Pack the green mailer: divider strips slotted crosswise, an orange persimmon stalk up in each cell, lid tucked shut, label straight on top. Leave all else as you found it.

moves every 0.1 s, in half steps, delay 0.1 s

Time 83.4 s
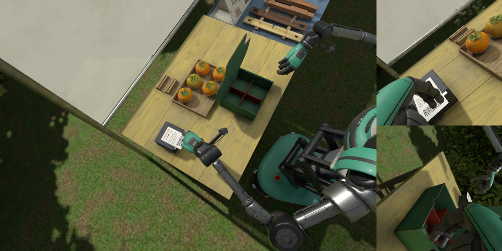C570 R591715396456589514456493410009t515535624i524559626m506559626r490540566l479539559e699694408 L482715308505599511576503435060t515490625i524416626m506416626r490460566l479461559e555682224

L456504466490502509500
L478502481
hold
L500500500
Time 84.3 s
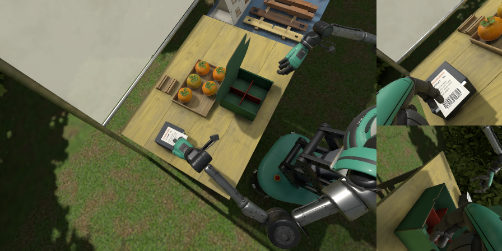C570 R592715397457589515455493411009t515535624i524559626m506559626r490540566l479539559e701694405 L473716304500600505574504433060t515490625i524416626m506416626r490460566l479461559e550682228

B503527452
L495502497500500500500 B503534442
L498500499 B504538433
B505541426
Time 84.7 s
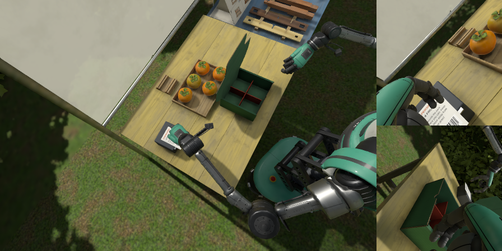C570 R598715397459589521442493419009t515535624i524559626m506559626r490540566l479539559e708694388 L468716323500600505564504423060t515490625i524416626m506416626r490460566l479461559e531682238

B505543422
B505544422
B505543424
B505540428
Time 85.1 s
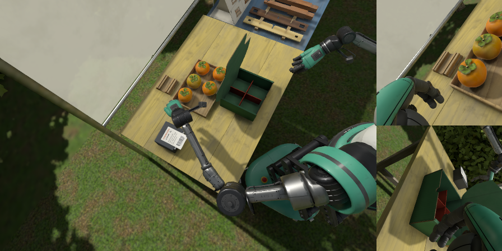C570 R608715397464589528427493432009t515535624i524559626m506559626r490540566l479539559e714694369 L465716350501600505547504412060t515490625i524416626m506416626r490460566l479461559e513682251

B504536434
B503531444
B502525455
B501518468
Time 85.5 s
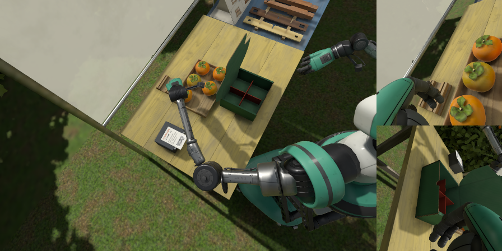C570 R617715394471589535415493448009t515535624i524559626m506559626r490540566l479539559e715694344 L468716378503600504528503404060t515490625i524416626m506416626r490460566l479461559e494682273

B501510482
hold
hold
hold
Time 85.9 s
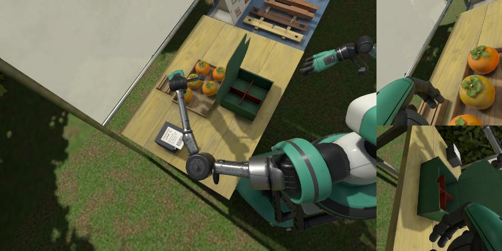C570 R619715394473589537412493452009t515535624i524559626m506559626r490540566l479539559e715694340 L469716384503600504523504403060t515490625i524416626m506416626r490460566l479461559e491682277

hold
hold
hold
Lt500502500i499497500m500504499
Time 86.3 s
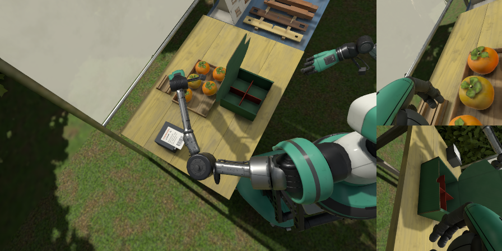C570 R620715394473589537412493452009t515535624i524559626m506559626r490540566l479539559e715694340 L470716384503600504523504403060t515490625i524416626m506416626r490460566l479461559e491682277

Lt500509500i497490500m499521490
Lt500516500i494483500m499536472
Lt500519498i494482498m500535456
Lt500514498i494488498m501520463
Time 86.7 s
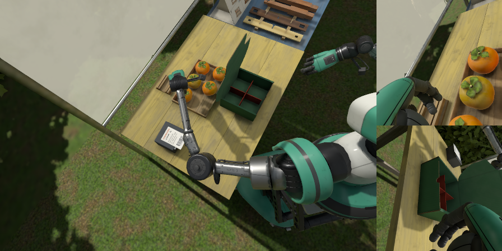C570 R620715394473589537412493452009t515535624i524559626m506559626r490540566l479539559e715694340 L470716384503600504523504403062t515498625i521406626m505437615r490460566l479461559e491682277

hold
Lm501502493
Lm500500495
L500502500t500498501i500502501
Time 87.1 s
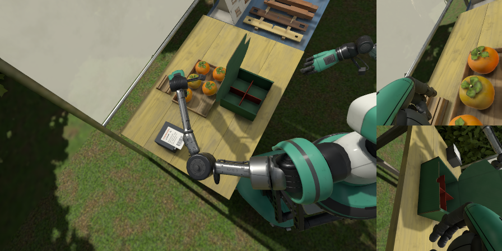C570 R620715394473589537412493452009t515535624i524559626m506559626r490540566l479539559e715694340 L470716384503600504523504403071t515512623i515396624m506457578r490460566l479461559e491682277

L501522496
L500546492t500493502i500507502m500500498r500500499l500500499
L499552490t500497501i500501500m500500499r500500501l500500501
L500548494500498500500m501500500r500500501
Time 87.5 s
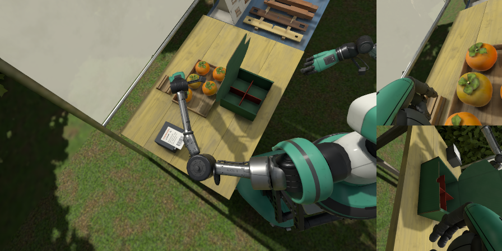C570 R620715394473589537412493452009t515535624i524559626m506559626r490540566l479539559e715694340 L470721384503600504523504403067t515510624i515399625m506456574r490460566l479461559e491683276

L501542496m500500501r500500501l500500501
L501542498i500499500
L500538500
L500534500
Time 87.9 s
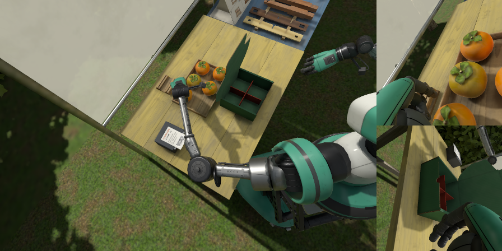C570 R620715394473589537412493452009t515535624i524559626m506559626r490540566l479539559e715694340 L470732383503600504524503403066t515508624i515398625m506456574r490460567l478461560e492686274

L500522500
hold
L500500500
hold
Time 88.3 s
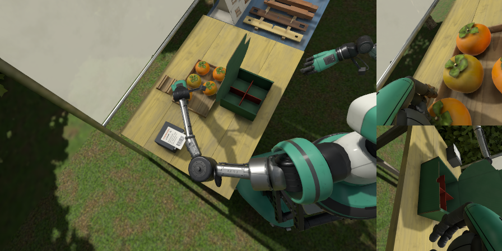C570 R620715394473589537412493452009t515535624i524559626m506559626r490540566l479539559e715694340 L470736383503600504524503403065t515508624i515399625m506456574r490460567l478461560e493687274

hold
hold
hold
L502498501
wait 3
Lt500495500i500504500
Lt500490500i500510500
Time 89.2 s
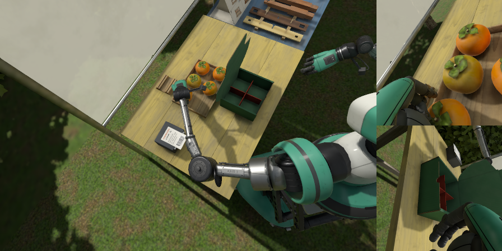C570 R620715394473589537412493452009t515535624i524559626m506559626r490540566l479539559e715694340 L470735383503600504524503403065t515508624i515399625m506456574r490460567l478461560e493687274

Lt500489500i500511500
Lt500490500i500511500
Lt500496500i500501500
Lt500496500i500504500m500500499r500500499l501500499
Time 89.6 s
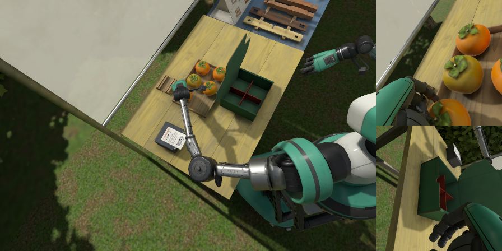C570 R620715394473589537412493452009t515535624i524559626m506559626r490540566l479539559e715694340 L470735383503600504524504403049t515497624i515410625m506456574r490460567l478461560e493687274

Lt500489501i500511501m500500497r500500497l501500497
Lt500484500i501517500
Lm500500497r500500497
Lt501483499i501516499m500500497r500500497l501500497
Li501516499m500500497r500500497
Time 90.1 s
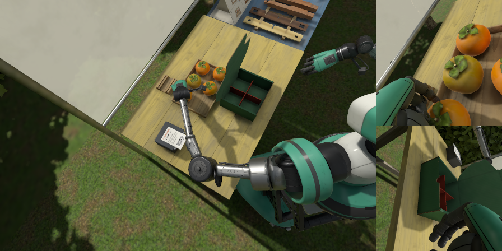C570 R620715394473589537412493452009t515535624i524559626m506559626r490540566l479539559e715694340 L470735383503600504524504403046t515495625i515413626m506456570r490460562l479461556e493687274

Lt501483499m500500497r500500497
Lm500500497r500500497l500500498
L499490498
L498472499m500500497r500499497l500499498
L498446499
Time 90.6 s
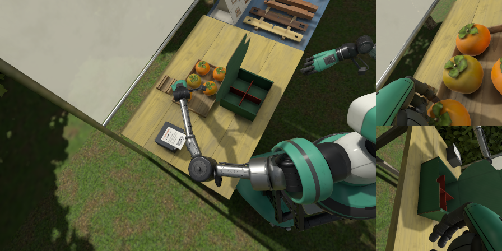C570 R620715394473589537412493452009t515535624i524559626m506559626r490540566l479539559e715694340 L470735383503600504524503403045t515495624i515414626m506456567r490460559l479461554e493687274

L500424500m500500497l500499498
L506410500
L514404507504502499500m500499498r499499499l500499499
L526406514510504497500
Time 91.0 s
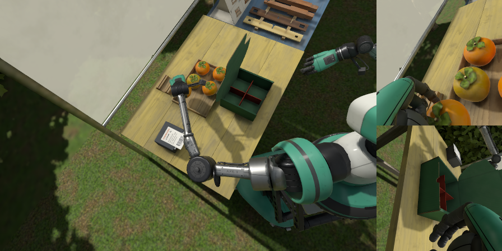C570 R620715394473589537412493452009t515535624i524559626m506559626r490540566l479539559e715694340 L470719383503600505524504403045t515495624i515414626m506456564r490459557l479460552e491682275

L543406522515506494500
L552406526517508494500r500499499l500499499
L557406529519508493500
L557408527521508493500e500492515
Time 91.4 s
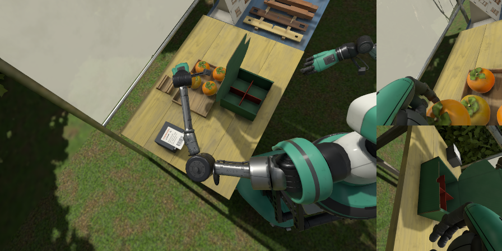C570 R619715394473589537412493452009t515535624i524559626m506559626r490540566l479539559e715694340 L478702387506599513521512403045t515495624i515414626m506455563r490458557l478459551e491680276

L556408525520508491500e500490515
L555406519521508493500
L557404512521508493500
L557404506520508491500
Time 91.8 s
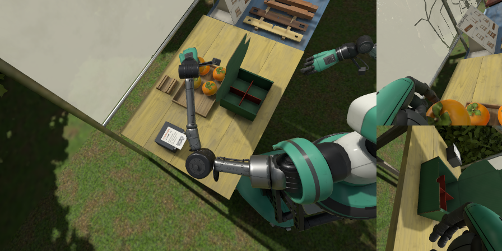C570 R620715394473589537412493452009t515535624i524559626m506559626r490540566l479539559e715694340 L491680393513595529516527405045t515495624i515414626m506455563r490458556l478458551e491678280

L555402498520506491500
L555404490520504491500
L558404485520504491500
L561410480518504491500
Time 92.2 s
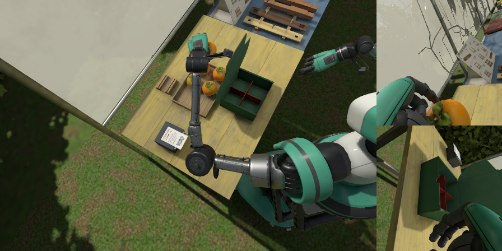C570 R620715394473589537412493452009t515535624i524559626m506559626r490540566l479539559e715694340 L502663393519590540514538408045t515495624i515414626m506455563r490458556l478458551e491677281

L566414475518502489500
L573426473513502488500
L587440475508500490500
L599466482502498493500
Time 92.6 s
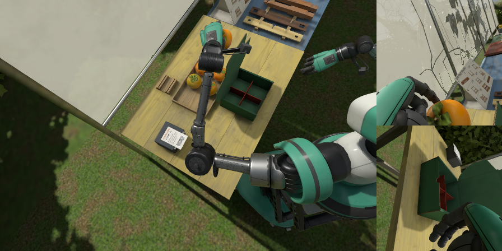C570 R620715394473589537412493452009t515535624i524559626m506559626r490540566l479539559e715694340 L516645388526583550516547413045t515495624i515414626m506455563r490458556l478458551e490675283

L606496493495498497500
L602526504488498501500
L596548512482498503500
L586566513481496505500
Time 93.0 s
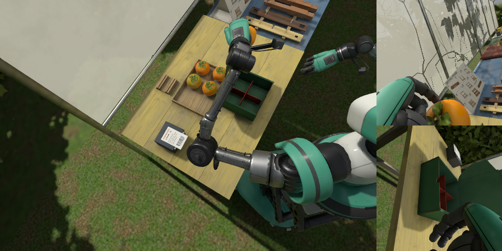C570 R620715394473589537412493452009t515535624i524559626m506559626r490540566l479539559e715694340 L537643386527583548518545412045t515495624i515414626m506455563r490458556l478458551e493675291

L575578511480496509500
L564588508480498511500
L555594506478498510500e520514530
L548598502478496510500e519516524
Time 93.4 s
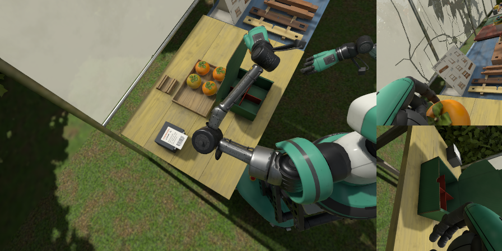C570 R620715394473589537412493452009t515535624i524559626m506559626r490540566l479539559e715694340 L554662388520592535518531407045t515495624i515414626m506455563r490458556l478458551e499678303

L543600497480496511500e518522520
L535602491480498511500e516526512
L528604487478498510500e514528507
L520602482480498509500e513526503
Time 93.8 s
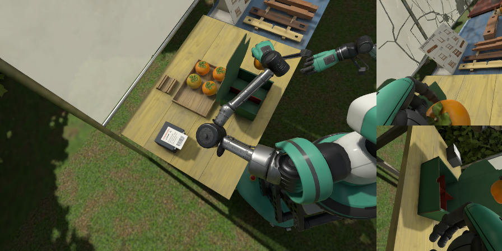C570 R620715394473589537412493452009t515535624i524559626m506559626r490540566l479539559e715694340 L562684387512597521519518403045t515495624i515414626m506455563r490458556l478458551e502683305

L520606480480496511500e513528501
L518596483482498511500
L515574486486498508500
L510548489489498505500
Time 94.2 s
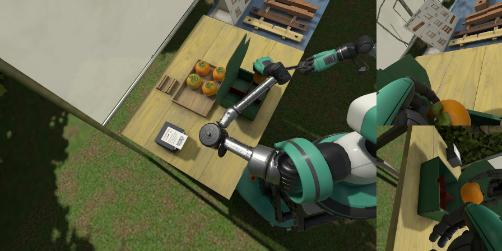C570 R620715394473589537412493452009t515535624i524559626m506559626r490540566l479539559e715694340 L565703384505600509520507402045t515495624i515414626m506455563r490458556l478458551e504688305

L505520495
hold
hold
Lt502484500r500499500
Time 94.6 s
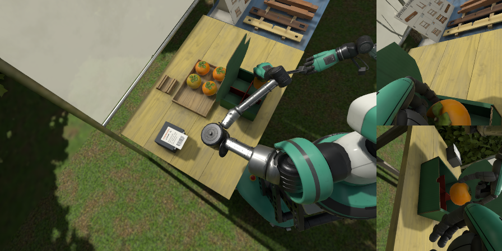C570 R620715394473589537412493452009t515535624i524559626m506559626r490540566l479539559e715694340 L567710382503600504521503402045t515495624i515414626m506455563r490458556l478458551e505690306

L502508499
L505534497
L507556494502502499500
L505562497
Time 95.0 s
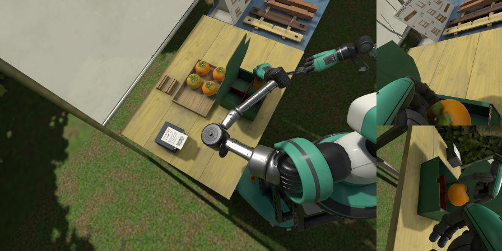C570 R620715394473589537412493452009t515535624i524559626m506559626r490540566l479539559e715694340 L567713382503600504521503402045t516495625i515414626m506455563r490457556l478458550e505691305

L501560498
L499554498
L499548498e499510490
L502538499e500506494
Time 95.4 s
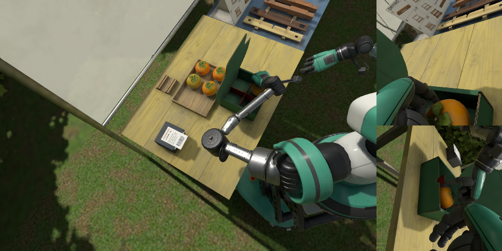C570 R620715394473589537412493452009t515535624i524559626m506559626r490540566l479539559e715694340 L567726382503600505520504402045t516495625i515414626m506455563r490457556l478458550e506696301

L500532500
L500528500500500500500
L499524498
hold
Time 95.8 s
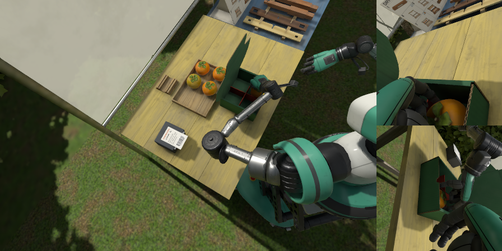C570 R620715394473589537412493452009t515535624i524559626m506559626r490540566l479539559e715694340 L567734382503600504520504402045t516495625i515414626m506455563r490457556l478458550e506697299

L500500500
Lt499484499
hold
L499502498t500491500i501508500
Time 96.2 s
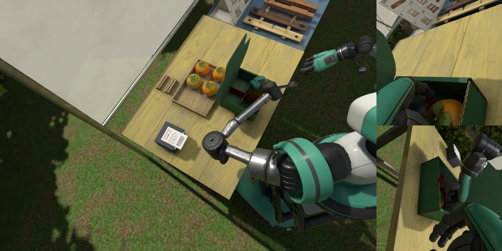C570 R620715394473589537412493452009t515535624i524559626m506559626r490540566l479539559e715694340 L568735382503600504520504402045t516495625i515414626m506455563r490457556l478458550e506698299

Lt500499500i500501500
Lt501501500i500499500
L498500501t500502500i499499500
Lt500502500i500499500
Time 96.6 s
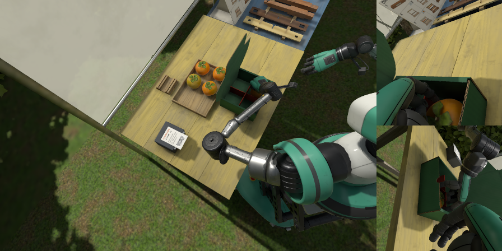C570 R620715394473589537412493452009t515535624i524559626m506559626r490540566l479539559e715694340 L568735382503600505520504402049t516497624i515411625m506455563r490457556l478458550e506698299

Lt500502500i500498500
Lt500502500i500498500
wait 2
Li500499500m500500502r500501501l500501501
Lt499499500i500498500m500501506r500502504l501503503
Lr500501504l501502505
Lm500500506r500501503l500501503
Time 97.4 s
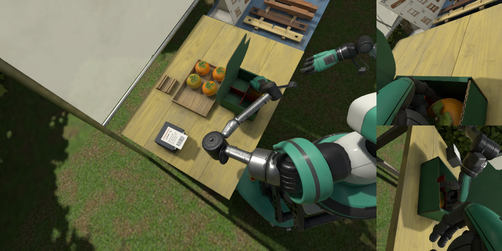C570 R620715394473589537412493452009t515535624i524559626m506559626r490540566l479539559e715694340 L568735382503600504520504402052t516499624i515408626m506456566r490459558l478460552e506698299

L502488499m500500504r500500502l500500502
L502464499r500500502l500500502
L502440499r500501503
L502428499m500500502r500501503
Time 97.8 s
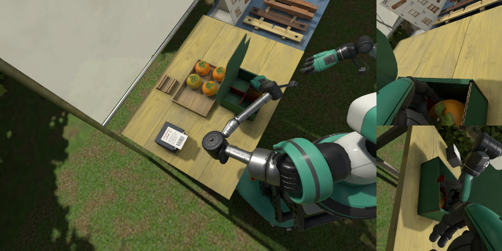C570 R620715394473589537412493452009t515535624i524559626m506559626r490540566l479539559e715694340 L568731382503600505520504402052t516499624i515407625m506456571r490459561l478461556e506696300

L501420502t499500500m500500502r500501503l500500502
L499410504504502499500m500500502e496468524
L495402512510504497500r500500502e490464519
L488394518515504496500m500500501l501500502e488464509
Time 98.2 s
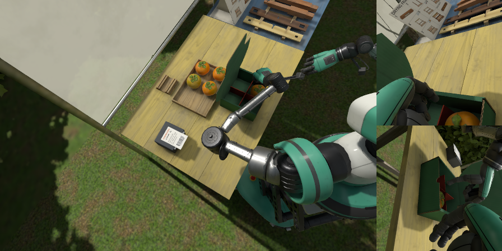C570 R620715394473589537412493452009t515535624i524559626m506559626r490540566l479539559e715694340 L568716382503600506519505402052t515499624i515407625m506456573r490460565l478461558e505692304

L485392522521506494500
L484390525524508496500
L480392526526508495500
L477392523525508493500
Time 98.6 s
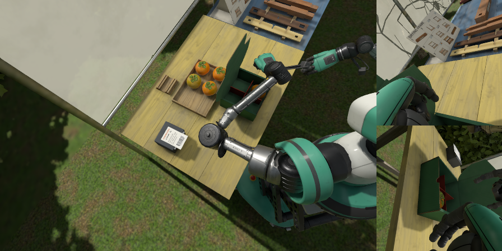C570 R620715394473589537412493452009t515535624i524559626m506559626r490540566l479539559e715694340 L565694387507598519515518403052t515499624i515407625m506456574r490460566l479461559e503685305

L472394518523508494500
L462394512524506498500
L452396506524506498500e476468477
L445400502524506498500
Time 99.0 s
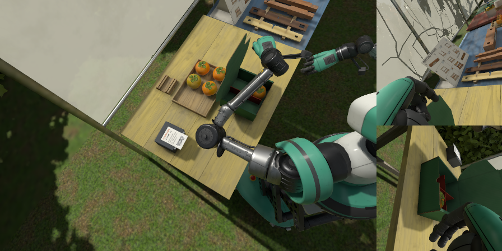C570 R620715394473589537412493452009t515535624i524559626m506559626r490540566l479539559e715694340 L559671391511593535511534407052t515499624i515407625m506456574r490460566l479461559e500680304

L435406496525506500500
L426414493523506502500
L416426489520508505500
L408438487519510508500
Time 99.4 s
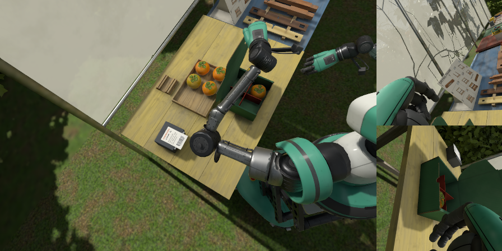C570 R620715394473589537412493452009t515535624i524559626m506559626r490540566l479539559e715694340 L546651392513586550507550413052t515499624i515407625m506456574r490460566l479461559e494674296

L402458488516516514500
L395486494510522522500
L402520505504532530500
L422558518496540534500
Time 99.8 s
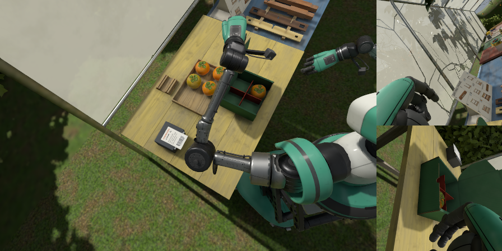C570 R620715394473589537412493452009t515535624i524559626m506559626r490540566l479539559e715694340 L523643390511581557488558420052t515499624i515407625m506456574r490460566l479461559e490672282

L445586529491544536500
L469602533485546531500
L482608527482542527500
L489610520481538522500
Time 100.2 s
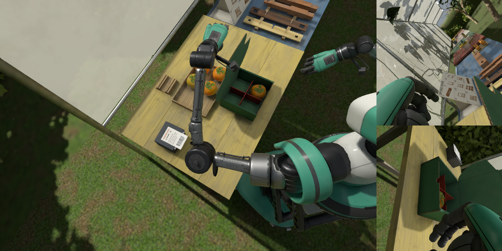C570 R620715394473589537412493452009t515535624i524559626m506559626r490540566l479539559e715694340 L513661396509587548451546426052t515499624i515407625m506456574r490460566l479461559e492677287

L490612511480534518500
L488612503479530514500
L484610496478526512500e510512516
L480608487478522510500
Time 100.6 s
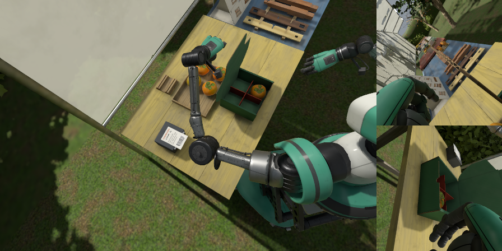C570 R620715394473589537412493452009t515535624i524559626m506559626r490540566l479539559e715694340 L511682397508593535431530434052t515499624i515407625m506456574r490460566l479461559e494680292

L476606479479518507500
L475608476479516506500
L477596477480514503500
L483576482482512503500
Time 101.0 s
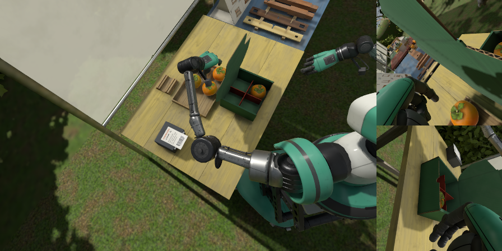C570 R620715394473589537412493452009t515535624i524559626m506559626r490540566l479539559e715694340 L506705393506598519421517441052t515499624i515407625m506456574r490460566l479461559e496684293

L489550488488508503500
L495522495
hold
hold
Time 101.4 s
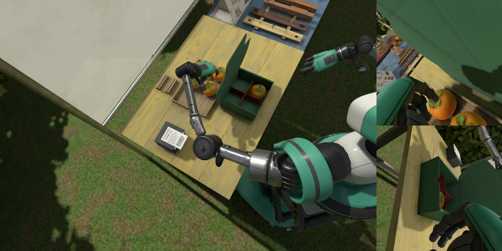C570 R620715394473589537412493452009t515535624i524559626m506559626r490540566l479539559e715694340 L503717390506599510417510445052t515499624i515407625m506456574r490460566l479461559e498686295

hold
L500524500t500506500i500495500
L500548500t500509500i500491500
L500556500
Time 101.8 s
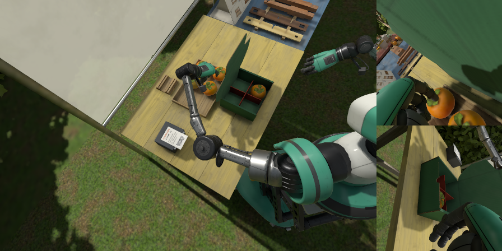C570 R620715394473589537412493452009t515535624i524559626m506559626r490540566l479539559e715694340 L503721390506599510417510445060t515504625i515402625m506456574r490460566l479461559e498687295

L500546500
L499542498
L499540498
L500536500
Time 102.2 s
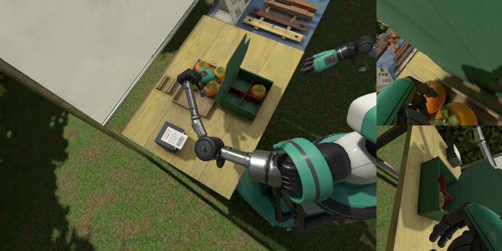C570 R620715394473589537412493452009t515535624i524559626m506559626r490540566l479539559e715694340 L503730390506599510417510445066t515508624i515398625m506456574r490460566l479461559e499690294

L500532500
L500520500501500502500
hold
hold
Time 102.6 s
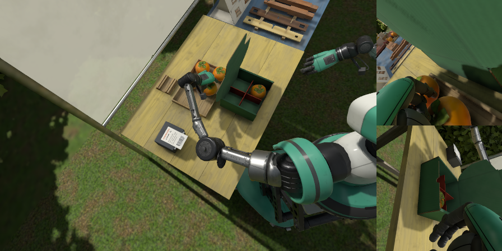C570 R620715394473589537412493452009t515535624i524559626m506559626r490540566l479539559e715694340 L503735390505599510417510445066t515508624i515398625m506456574r490460566l479461559e500692294

hold
Lt500495500i500507500
Lt500489500i500513500
Lt500489500i500513500
Lt500490500i500512500
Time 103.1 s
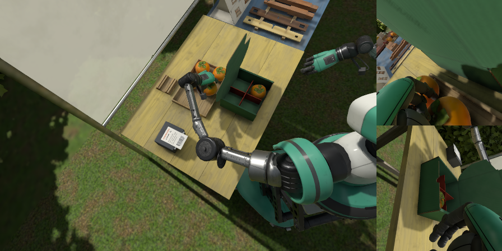C570 R620715394473589537412493452009t515535624i524559626m506559626r490540566l479539559e715694340 L503735390505599510417510445057t515503625i515406625m506456574r490460566l479461559e500692294

Lt500497500i500502500
Lt501495501i501507501m500500499r500500499l500500499
Lt501488501i501513501m500500497r500500497l500500497
Lt500483500i501518500
Lt500484500m500500497r500500497
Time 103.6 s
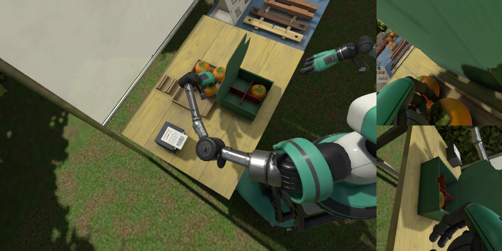C570 R620715394473589537412493452009t515535624i524559626m506559626r490540566l479539559e715694340 L503735390505599510417510445048t515497625i515412626m506456572r490460564l479461558e500692294

Lm500500497r500500497l501499498
Lt501485500m500500497l501499498
Lm500500497r500500497l501499498
Lt501485500m500500497r500500497l500500498
L500490500e494490500
L500470500499502498500m500500497r500499497l500500498
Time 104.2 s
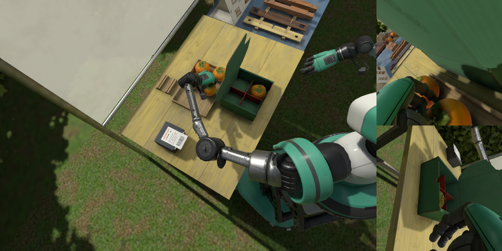C570 R620715394473589537412493452009t515535624i524559626m506559626r490540566l479539559e715694340 L503735390505599510417510445046t515496625i515413626m506456567r490460560l479460554e500692294

L498444501t500484499i501516499m500500497l500499498
L500422500
L502416499
L502424499t500483500m500499499r499499499l500499499
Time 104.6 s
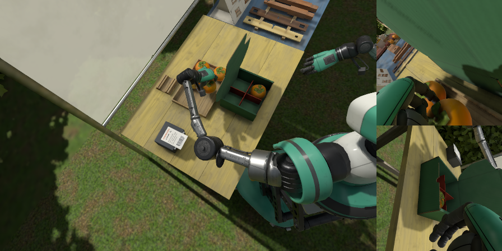C570 R619715394473589537412493452009t515535624i524559626m506559626r490540566l479539559e715694340 L503724390506599510417511446046t515496625i515414626m506456564r491459557l479459552e498687295

L500448500
L500476500
Lr500498499
hold
